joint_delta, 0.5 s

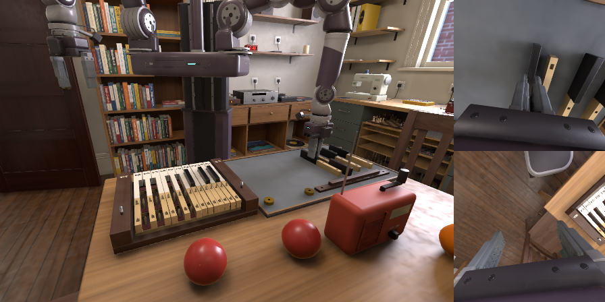R joints 6 14 22 123 0 21 -6, 347 -219 297, 0 0 -100, 0 100 0, 94. L joints 90 61 31 91 -3 -2 -49, 59 508 42, 0 -1 -100, -62 78 -1, 10. Torso joints 826. Base. Camera 861 391 341, -90 -25 -36, -27 96 1

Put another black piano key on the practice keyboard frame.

R500492520488500500499500 L490397464625496514514490 T502 B500500500
